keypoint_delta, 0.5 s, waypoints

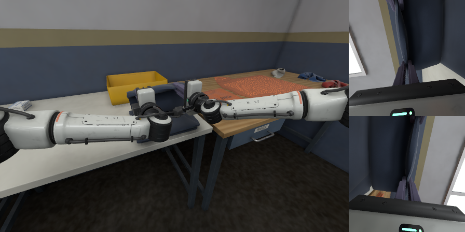R 7 199 586, -43 0 90, 0 -100 0, 9. L -148 200 503, -42 0 91, 0 100 0, 9. Base. Head -9 32. Camera 375, 0 52 85, 100 0 0

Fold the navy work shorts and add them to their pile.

R515531468500496500500505500 L515531468499496500499505500 B500500500 E500500
